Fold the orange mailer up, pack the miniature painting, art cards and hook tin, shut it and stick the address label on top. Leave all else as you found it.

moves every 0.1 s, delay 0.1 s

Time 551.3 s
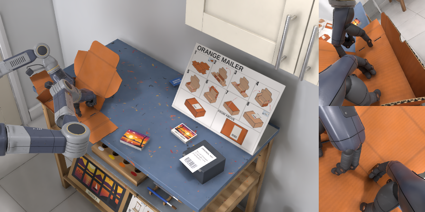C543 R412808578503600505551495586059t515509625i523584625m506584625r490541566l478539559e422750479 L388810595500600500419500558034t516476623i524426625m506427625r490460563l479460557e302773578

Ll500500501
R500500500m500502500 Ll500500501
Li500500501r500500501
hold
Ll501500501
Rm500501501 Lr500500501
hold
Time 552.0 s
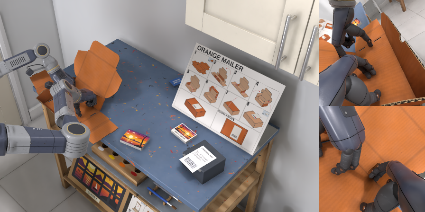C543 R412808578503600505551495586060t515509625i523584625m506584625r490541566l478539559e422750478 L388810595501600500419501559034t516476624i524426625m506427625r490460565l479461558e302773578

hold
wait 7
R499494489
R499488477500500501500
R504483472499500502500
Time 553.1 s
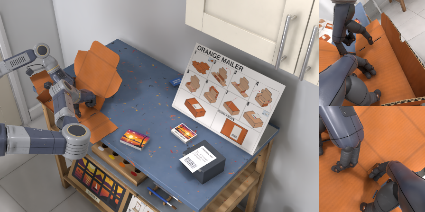C543 R412807576503600504551495586060t515509625i523584625m506585626r490541566l478539559e423750477 L388810595501600500419501559034t516476624i524426625m506427625r490460565l479461559e302773578

R510480472498500503500e509487473
R517474477497500505500m500499500e509481476
R518469481498499506500e507481478
R505472480502497502500e504488474
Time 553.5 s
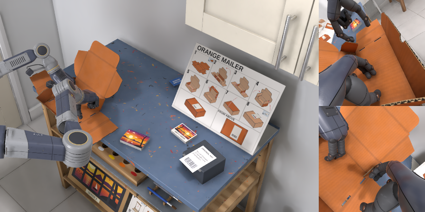C543 R417796563497600502551500586060t515509625i523584625m506585626r490541566l478539559e427745465 L388810595501600500419501559034t516476624i524427625m506427625r490460565l479461559e302773578

R489481476506495497500e501498468
R476492474509493493500e497510466
R470503474511492491500e493519464
R471514477511492492500
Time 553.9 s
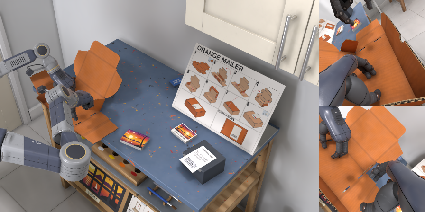C543 R411790553503599513543487589060t515509625i523584625m506584626r490541566l478539559e427743451 L388810595501600500419501559034t516476624i524427625m506427625r490460565l479461559e302773578

R476523482509493494500
R486529491505496496500
R498531500
R511518508e499504504
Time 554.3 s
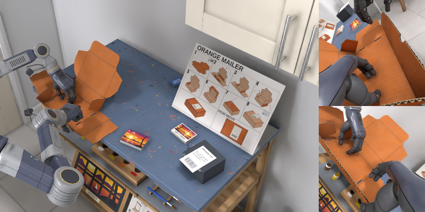C543 R404800547509596525534474590060t515509625i523584625m506584626r490541566l478539559e421757438 L388810595501600500419501558034t515476624i524427625m506427625r490460565l479461559e302773578

R520501515500501500500e507490511
R520491522500503500500e510488521
R515489528499505501500
R508492533497507502500
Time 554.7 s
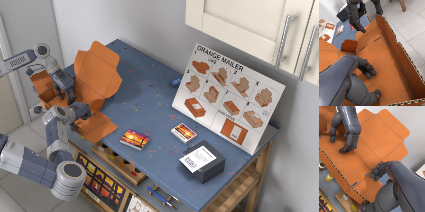C543 R411801554510597524537474589061t515508625i523584625m506584626r490541566l478539559e422756442 L388810595501600500419501558035t516476624i524427625m506427625r490460565l479461559e302773578

R500497536495509502500t500502500
R491505535492510503500t500503500e499498556
R483510530492511504500e495498554
R478513520494509503500
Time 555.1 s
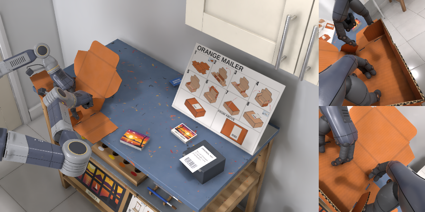C543 R410801569507599514550485585060t514508624i524583625m506584626r490541566l478539559e424754463 L388810595501600500419501558035t516476624i524426625m506427625r490460565l479461559e302773578

R474514511t502502500
R475511504499501500500
R480509499
R489505499t502499500
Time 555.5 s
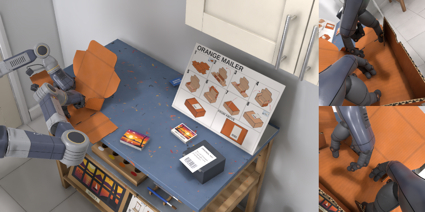C543 R400806573506599509555489583058t514511624i523584625m506584626r490541566l478539559e420757476 L388810595501600500419501559035t516476624i524426625m506427625r490460565l479461559e302773578

hold
hold
Rt502497500
hold
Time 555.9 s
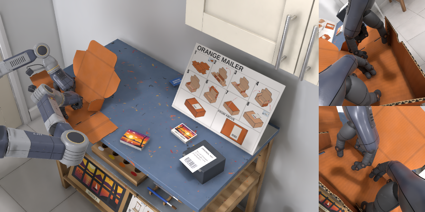C543 R398807573506599509555489583057t515512624i523584625m506584626r490541566l478539559e420758477 L388810595501600500419501559035t516476624i524426625m506427625r490460565l479461559e302773578

Rt502496500
hold
Rt502496500
Rt502496500
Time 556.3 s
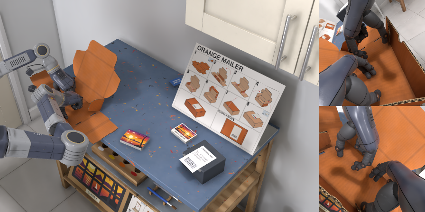C543 R398807573506599509555489583058t515511624i523584625m506584626r490541566l478539559e420758477 L388810595501600500419501559035t516476624i524426625m506427625r490460565l479461559e302773578

Rt502496500
Rt501496500
Rt501496500
hold
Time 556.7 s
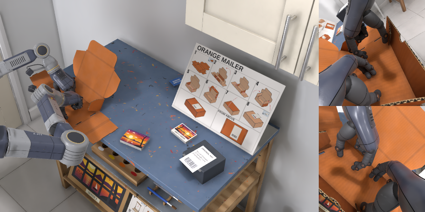C543 R398807573506599509555489583059t515510624i523584625m506584626r490541566l478539559e420758477 L388810595501600500419501559035t516476624i524426625m506427625r490460565l479461559e302773578

Rt501495500
hold
hold
R501499500t501497500i500499500m500499500
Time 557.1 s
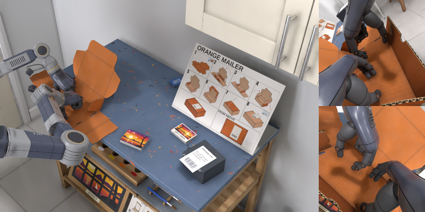C543 R398807573506599509555489583059t515510624i523584625m506584626r490541566l478539559e420758477 L388810595501600500419501559035t516476624i524426625m506427625r490460565l479461559e302773578

R510493500t500508500i500491500m500490500
R521485499t500512500i500488500m500488500e508488490
R527480493502498499500t499512500i500488500m500487500e511486480
R527476486504495498500t500510500i500495500m500494500e512488469
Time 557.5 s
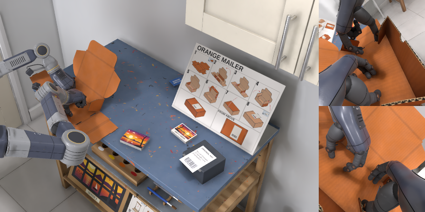C543 R405802572506599509555489583042t515517624i524575625m506574626r490541566l478539559e421755475 L388810595501600500419501559035t516476624i524426625m506427625r490460565l479461559e302773578

R520469480506492497500t500503500i500495500m500495500e511487462
R513464478506489496500t500503500i500496500e509484461
R507473485503486496500t500499500i500499500m500499500e507482470
R504486495500483497500t500507498i500497499m500496498e505481483
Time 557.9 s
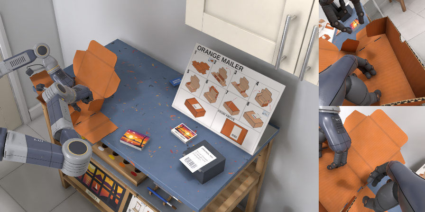C543 R413789564509598518541479589030t515523624i523568625m506568626r490541566l478539559e426749460 L388810595501600500419501559035t516477624i524427625m506427625r490460565l479461559e302773578

R503496502497482497500t500503500i500499500m500500499
R502501504496482497500t500505499i500497499m500497499
R501502505496482497500t501508498i500495499m500496499r500500497l501501498
R502502505497482497500t500498500i500501500m500501500r500500501l501500500
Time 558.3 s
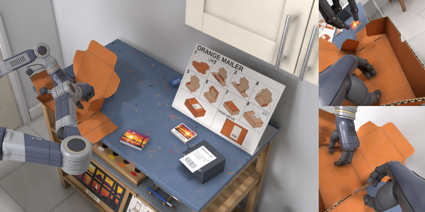C543 R414787565509598517515482597023t515528624i523566625m506566624r490541566l478539559e428741455 L388810595501600500419501558035t516477624i524427625m506427625r490460565l479461559e302773578

R502501505497482498500t499497501i500502501m500503501r500500501
R502501505497482498500t499495502
R502502505497482497500l500500501
R502502504497482497500
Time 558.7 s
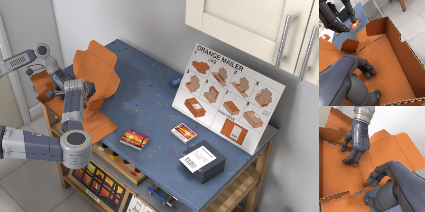C543 R415788567509599514487487598026t515526624i524567625m506567625r490541566l479539559e429737457 L388810595501600500419501559035t516477624i524427625m506427625r490460565l479461559e302773578

R501502504496481497500e499503512
R501502504496481497500
R501502505497482497500
R502503504496482497500
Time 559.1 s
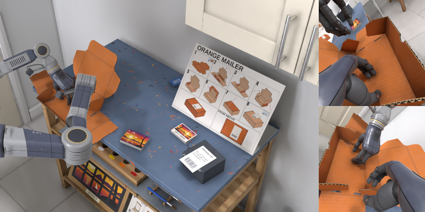C543 R416789568509599512460493591026t515526625i524567625m506567625r490541566l479539560e428738462 L388810595501600500419501559035t516477624i524427625m506427625r490460565l479461559e302773578

R502502504496482497500
R501502505497483497500
R500501503498489498500
hold
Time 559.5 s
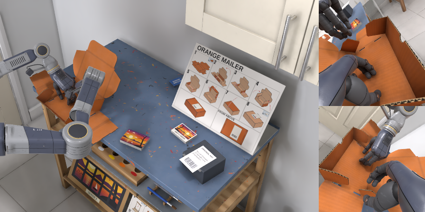C543 R417790570510599509438499578026t515526625i524567625m506567625r490541566l479539560e427740469 L388810595501600500419501559035t516477624i524427625m506427625r490460565l479461559e302773578

hold
R500500500
R500502501
R500509502e499502503
R500516503e498506504
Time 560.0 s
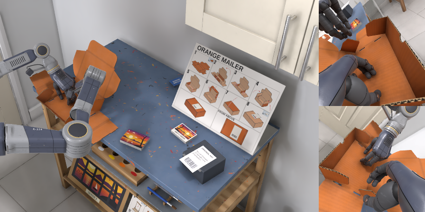C543 R417790570511599509437500577026t515526625i524567625m506567625r490541566l479539560e427741471 L388810595501600500419501559035t516477624i524427625m506427625r490460565l479461559e302773578

R501519504e497510505
R500520505e497509506
R500519505
R500517504
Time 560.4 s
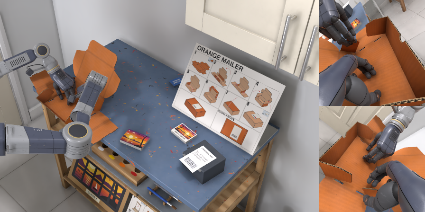C543 R418798572510599509437500577026t515526625i524567625m506567625r490541566l479539560e426744472 L388810595501600500419501559035t516477624i524427625m506427625r490460565l479461559e302773578

R500510502
hold
hold
hold
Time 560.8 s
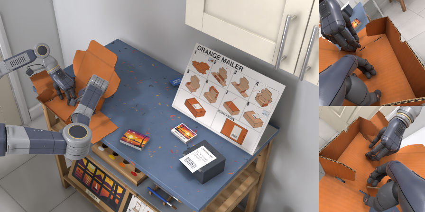C543 R418803573511599509437500577026t515526625i524567625m506567625r490541566l479539560e425746474 L388810595501600500419501559035t516477624i524427625m506427625r490460565l479461559e302773578

Rt500506500i500495500m500495500
hold
Rt500506500i500495500m500495500
Rt500505500i500495500m500495500
Rt500505500i500495500m500495500
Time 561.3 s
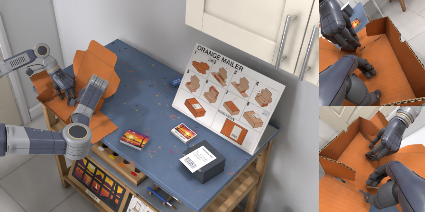C543 R418803573511599509437500577016t515532625i524563625m506563625r490541566l479539560e425746474 L388810595501600500419501559035t516477624i524427625m506427625r490460565l479461559e302773578

Rt500505500i500494500m500495500
Rt500505500i500494500m500495500
Rt500505500i500494500m500495500
Rt500506500i500494500m500495500
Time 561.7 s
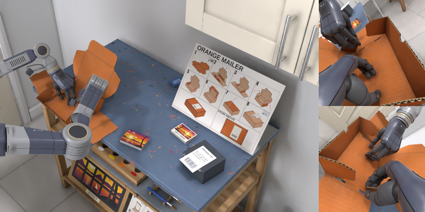C543 R418803573511599509437500577002t515538625i524555626m506556625r490541566l479539560e425746474 L388810595501600500419501559035t516477624i524427625m506427625r490460565l479461559e302773578

Rt500503499i500498499m500499499
Rt501509497i499496498m500497498r500500499l500500499
Rt501514494i498494496m499495496r500500497l500500497
Rt502517493m499494497l501500497
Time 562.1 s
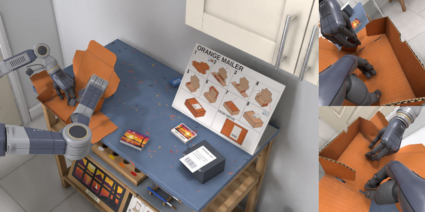C543 R418803573511599509437500577000t515538625i524551626m506554625r490541566l479539559e425746474 L388810595501600500419501559035t516477624i524427625m506427625r490460565l479461559e302773578

Rt502518494i498493497m499493498r500500497
Rt502516495i498491497r500500497l501501497
Rm500492497
Rr500500497
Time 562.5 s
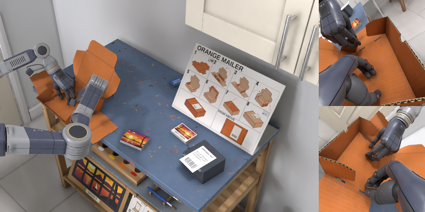C543 R418803573511599509437500577000t515540625i524553626m505554626r490540562l479539555e425746474 L388810595501600500419501559035t516477624i524427625m506427625r490460565l479461559e302773578

Rt502516494r500500497l500500498
hold
Rr500501497l500500498
R497503501501503497500
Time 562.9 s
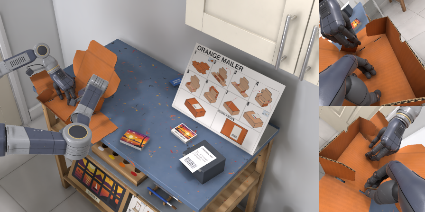C543 R418803573511599509437500577000t515540625i524553626m506554625r490540559l479540553e425746474 L388810595501600500419501559035t516477624i524427625m506427625r490460565l479461559e302773578

R491508502504508493500
R488511503507511490500r499501499l500501499
R488512505507512490500
R489513506506512490500
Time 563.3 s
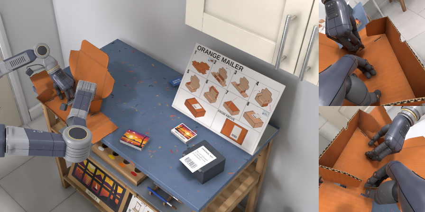C543 R415806574523596514447501585000t515540625i524553626m506553625r490542557l479540552e426745470 L388810595501600500419501558035t515477624i524427625m506427625r490460565l479461559e302773578

R491514507506511490500m500494497r500501499l500501499
R493513506504507493500e498501508
R496512503502503497500t500516494i497489496m500495498e498504506
R498513501500501499500e498506503
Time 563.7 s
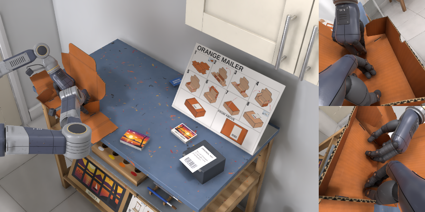C543 R412809576537591517459500591000t516539625i524552626m507551624r490543556l478542551e426743472 L387810595501600500419501558035t515477624i524426625m506427625r490460565l479461559e302773578

R499513500i498493497m499496498e498506502
Re498506502
hold
hold
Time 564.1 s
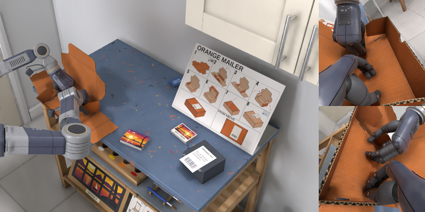C543 R412809576537591518459499591000t514537625i523550625m506550624r490543556l478542551e426744472 L387810595501600500419501558035t515477624i523427625m506427625r490460565l479461559e302773578

L496495500t500505501i500498501m500497501
L495480499t500512501i500490501m500490501e497495507
L497461499t500519501i500483500m500482501r500500501l500500501e498489510
L495451500500500499500t500519500i500483499m500483500e500486511
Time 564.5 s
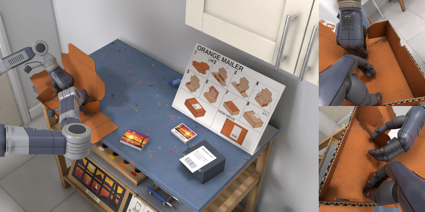C543 R412809577537591518459499591000t514537625i522550625m506549624r490543556l478542551e426744472 L386804595499600501419499558049t515485625i523420626m506420626r490460565l479461559e302772579

L488452506498498497500i500489499e494489510
L480457514496495494500m500495499
L473463522494493491500
L468471526493492490500
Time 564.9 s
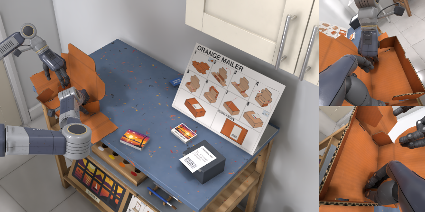C543 R412809577537591518459499591000t514537625i523550625m506550624r490543556l478542551e426744472 L380784599507600497416507554080t515501625i524406625m507406625r490460566l479461560e298768584

L466482525492490489500
L467492522492488489500
L470502518492488490500
R500512499 L472509515492488491500
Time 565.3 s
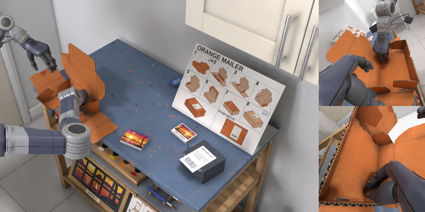C543 R412809577537591518459499591000t514537625i523550625m506550624r490543556l478542551e426744472 L366776609525596489412527538080t515501625i523406625m507405625r490460566l479461560e287773583

L472513514492487491500
L472514513492487491500
L472515513492487491500
L473515513492487490500
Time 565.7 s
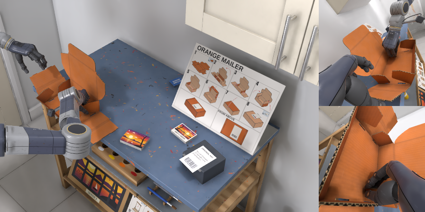C543 R412809577537591518459499591000t514537625i523550625m506550624r490543556l478542551e426744472 L354782614541590483411543516080t515501625i523406625m507405625r490460566l479461560e278784575

L473516512492487490500e485517476
L474517511492487491500
L480522506492487491500
L488528499493487491500
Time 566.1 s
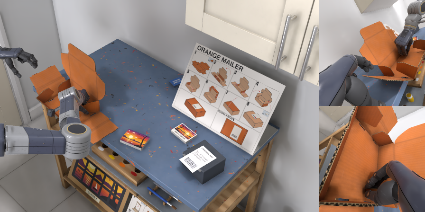C543 R412809577537591518459499591000t514537625i523550625m506549624r490543556l478542551e426744472 L343788619558580483418557492080t515501625i523406625m507405625r490460566l479461560e272792564

L498535493493489491500
L506537487493490491500
L511525482494488491500
L516513475494488492500
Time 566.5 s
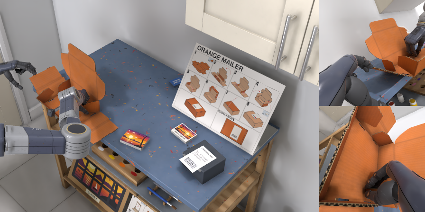C543 R412809577538591518459499591000t514537625i522550625m506549623r490543556l478542551e426744472 L342801617572568488432567471082t515501625i522402624m507405625r490460566l479461560e272799548

L522502471494489494500i502506502
L522493472494489495500i503509502
L518488475496489495500i501507501
L517490476497489495500i500508501
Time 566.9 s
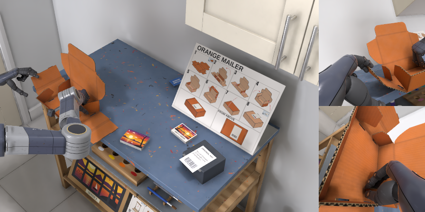C543 R412809577537591518459499591000t514537625i522550625m506549623r490543556l478542551e426744472 L349799606581558497448571452082t515501625i525403625m505405625r490460566l479461560e273803528

L516492476498490494500
L517494476498491495500i498506501m503501501
L518496478498491496500i497506501m503502501
L519497482498493496500
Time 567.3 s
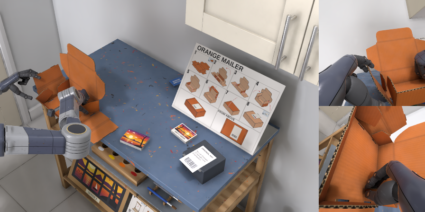C543 R411809577537591518459499591000t514537625i522550625m506549623r490543556l478542551e426744472 L354795599585552508461572443082t515501625i526404625m504404625r490460566l479461560e271801512

L519499490498498498500i496508502m504503501
L519500499498502500500i495509502m504504501
L520502505497503502500m505503501
L523504505496504503500m505501500
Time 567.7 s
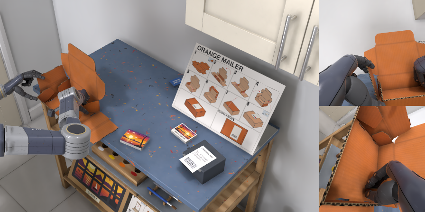C543 R412809577538591518459499591000t514537625i522550625m506550624r490543556l478542551e426744472 L361792595586550513468572439080t515501625i527406626m504407625r490460566l479461560e270801509

L524507500495509504500t500499500i494506500m505501500
L524510494494514506500m505500500
L524513491494517509500
L522516491494519510500m508505502
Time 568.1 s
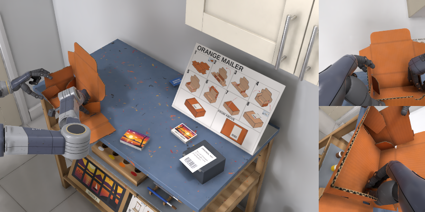C543 R412809577538591518460499591000t515537625i522551625m506549623r490543556l478542551e426744472 L369792595584554502458568440082t515500625i529406625m502401624r490460566l479461560e271802518

L517518495495520511500m510509503
L511518499496519513500i488506501m512513504
L508517502495515515500i488502500m511520503
L507511504495509515500i491494499m504520502
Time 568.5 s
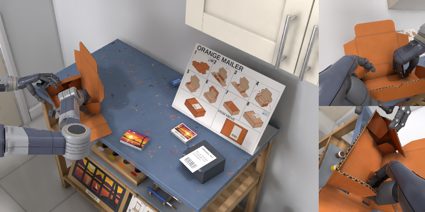C543 R413809577538591518460498591000t516537626i522552626m506549623r490543556l478542551e426744472 L374797592573566481435558451077t515500625i523420626m510396625r490460566l479461560e274802531

L505508503496505511500i493487499m500520501
Li495482499m498520501
Li497478498m496521501
Li498474497m496522500
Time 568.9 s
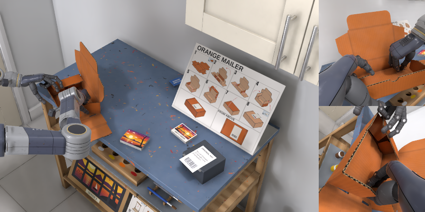C543 R413809577538591518460498591000t516537626i522552626m506549623r490543556l478542551e426744472 L375799592565572475427549453074t515500625i519423626m513399625r490460566l479461560e275801539

L501504502499500503500i499471496m495524500
L500504499499498503500i500468495m495525500
L498503496498497502500i501465494m494527500
L497503493498495502500i502464493m493530499
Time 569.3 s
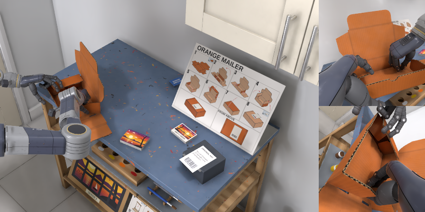C543 R413809577538591518460498591000t516537626i522552626m506549623r490543556l478542551e426744472 L374799591565572476428549452078t515500625i518420626m513396624r490460566l479461560e275802538

L497503491499494502500i504464492m493534499
L496502489499494502500i505465490m492538498
L495501487499493502500i507465490m492542498
L495502486498492502500i508466489m491545497
